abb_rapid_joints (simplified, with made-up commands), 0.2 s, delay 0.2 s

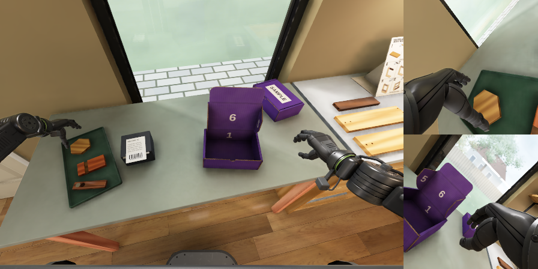R joints -52 74 24 135 3 -27 68, 432 -308 1063, 46 10 -88, 87 18 47, 31, tips 13 18 105, 17 61 105, 4 61 105, -10 61 102, -23 63 91. L joints 45 64 -56 58 89 -38 -16, 562 533 949, 0 -1 -100, -100 1 0, 81, tips 12 10 103, 17 -89 104, 3 -90 105, -11 -90 102, -23 -86 87. Torso joints 856. Base. Head 0 52. Camera 129 1 1519, 61 0 -79, 0 -100 0
T_ROB_R: MoveAbsJ [-51.6,74.3,24.1,134.8,3.2,-27.3,68.1], v10, fine, tool0;
T_ROB_R: g_MoveTo 30.8;
T_ROB_R: Set_thumb [12.9,17.7,104.8];
T_ROB_R: Set_index [17.4,61.1,105.3];
T_ROB_R: Set_middle [3.5,61.1,105.3];
T_ROB_R: Set_ring [-10.4,61.1,102.4];
T_ROB_R: Set_little [-23.0,63.0,91.5];
T_ROB_L: MoveAbsJ [44.9,63.6,-56.3,58.2,88.8,-37.6,-16.1], v10, fine, tool0;
T_ROB_L: g_MoveTo 80.6;
T_ROB_L: Set_thumb [12.3,10.1,103.3];
T_ROB_L: Set_index [17.3,-89.1,104.2];
T_ROB_L: Set_middle [3.5,-89.6,105.3];
T_ROB_L: Set_ring [-10.7,-90.1,102.0];
T_ROB_L: Set_little [-23.4,-86.5,86.5];
Set_torso [855.6];
Set_base [0.0,0.0,0.0];
Set_head [0.0,52.0];

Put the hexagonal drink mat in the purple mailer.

T_ROB_R: MoveAbsJ [-51.6,74.3,24.0,134.8,3.2,-27.4,68.1], v10, fine, tool0;
T_ROB_R: g_MoveTo 31.2;
T_ROB_R: Set_thumb [13.0,17.7,104.8];
T_ROB_R: Set_index [17.4,61.3,105.4];
T_ROB_R: Set_middle [3.5,61.4,105.7];
T_ROB_R: Set_little [-23.0,62.9,91.4];
T_ROB_L: MoveAbsJ [45.0,63.0,-56.7,57.3,87.5,-36.8,-15.3], v20, fine, tool0;
T_ROB_L: Set_thumb [12.4,10.3,103.3];
T_ROB_L: Set_index [17.2,-89.3,104.2];
T_ROB_L: Set_middle [3.5,-89.7,105.3];
T_ROB_L: Set_ring [-10.6,-89.7,101.9];
T_ROB_L: Set_little [-23.6,-88.3,86.1];
Set_base [0.0,-0.3,0.0];
